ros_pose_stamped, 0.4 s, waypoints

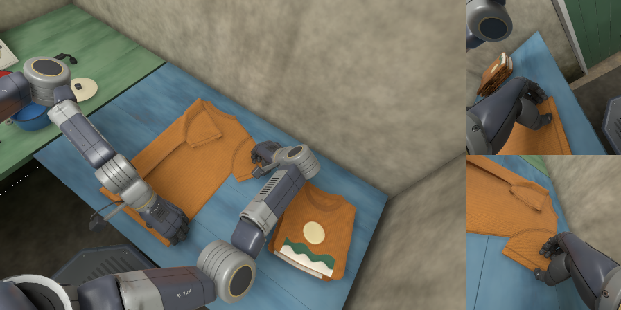R 653 -227 796, 1 2 -100, 50 87 2, 31, tips 15 23 124, 21 70 125, 4 70 125, -13 71 122, -28 73 109. L 309 -153 796, 0 -2 -100, -11 99 -2, 29, tips 14 -24 124, 21 -69 125, 4 -69 125, -13 -70 122, -27 -72 109. Base. Camera 214 -353 1531, 48 25 -84, 60 -79 11
right_pose: {position: {x: 0.6530, y: -0.2271, z: 0.7957}, orientation: {x: 0.258, y: 0.966, z: 0.009, w: 0.001}}
right_gripper: {position: 0.0315}
right_thumb: {thumb_x: 0.0152, thumb_y: 0.0233, thumb_z: 0.1239}
right_index: {index_x: 0.0211, index_y: 0.0696, index_z: 0.1249}
right_middle: {middle_x: 0.0044, middle_y: 0.0699, middle_z: 0.1250}
right_ring: {ring_x: -0.0126, ring_y: 0.0711, ring_z: 0.1216}
right_little: {little_x: -0.0280, little_y: 0.0729, little_z: 0.1092}
left_pose: {position: {x: 0.3092, y: -0.1532, z: 0.7959}, orientation: {x: -0.054, y: 0.998, z: -0.011, w: 0.001}}
left_gripper: {position: 0.0293}
left_thumb: {thumb_x: 0.0144, thumb_y: -0.0244, thumb_z: 0.1244}
left_index: {index_x: 0.0208, index_y: -0.0686, index_z: 0.1253}
left_middle: {middle_x: 0.0040, middle_y: -0.0687, middle_z: 0.1254}
left_ring: {ring_x: -0.0126, ring_y: -0.0695, ring_z: 0.1218}
left_little: {little_x: -0.0271, little_y: -0.0717, little_z: 0.1092}
base: {forward: 0.0000, left: 0.0000, turn_left: 0.000}

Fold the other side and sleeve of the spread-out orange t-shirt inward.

right_pose: {position: {x: 0.6529, y: -0.2273, z: 0.7940}, orientation: {x: 0.258, y: 0.966, z: 0.009, w: 0.001}}
right_gripper: {position: 0.0234}
right_thumb: {thumb_x: 0.0152, thumb_y: 0.0273, thumb_z: 0.1239}
right_index: {index_x: 0.0211, index_y: 0.0652, index_z: 0.1250}
right_middle: {middle_x: 0.0044, middle_y: 0.0658, middle_z: 0.1250}
right_ring: {ring_x: -0.0126, ring_y: 0.0661, ring_z: 0.1216}
right_little: {little_x: -0.0270, little_y: 0.0670, little_z: 0.1092}
left_pose: {position: {x: 0.3094, y: -0.1531, z: 0.7942}, orientation: {x: -0.054, y: 0.998, z: -0.011, w: 0.001}}
left_gripper: {position: 0.0179}
left_thumb: {thumb_x: 0.0154, thumb_y: -0.0304, thumb_z: 0.1244}
left_index: {index_x: 0.0208, index_y: -0.0636, index_z: 0.1253}
left_middle: {middle_x: 0.0040, middle_y: -0.0637, middle_z: 0.1253}
left_ring: {ring_x: -0.0127, ring_y: -0.0625, ring_z: 0.1219}
left_little: {little_x: -0.0272, little_y: -0.0658, little_z: 0.1092}
